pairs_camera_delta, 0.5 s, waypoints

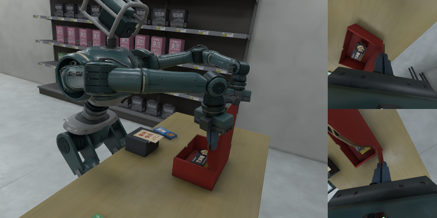R 155 116 715, 8 89 45, 66 29 -69, 2. L 303 34 983, -9 99 14, 99 11 -9, 2. Base. Camera 534, 9 -94 -34

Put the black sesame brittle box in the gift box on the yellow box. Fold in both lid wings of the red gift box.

R: position x=-17 y=-9 z=+29 rotation rx=-3.3 ry=+32.2 rz=+8.0 grip=-2 | L: position x=-36 y=+0 z=-4 rotation rx=-0.1 ry=-30.6 rz=-13.1 grip=-2 | base forward=+0 left=+0 turn_left=+0.0
